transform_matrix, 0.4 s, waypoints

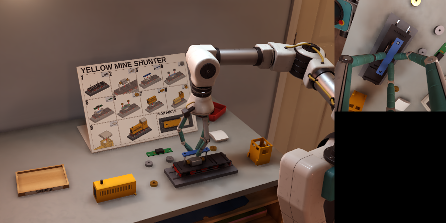R 494 19 94, 0 0 -100, 99 -14 0, 17, tips 0 -17 200, 11 8 199, -11 8 198. Camera -419 768 878, 72 -50 -48, -54 -84 5
matrix: 0.143 0.990 -0.004 0.494 0.990 -0.143 0.000 0.019 -0.001 -0.004 -1.000 0.094; gripper: 0.017; thumb: 0.000 -0.017 0.200; index: 0.011 0.008 0.199; middle: -0.011 0.008 0.198

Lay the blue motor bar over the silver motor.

matrix: 0.143 0.990 -0.003 0.494 0.990 -0.143 -0.001 0.019 -0.001 -0.003 -1.000 0.086; gripper: 0.002; thumb: 0.000 -0.011 0.198; index: 0.009 0.005 0.198; middle: -0.010 0.005 0.198
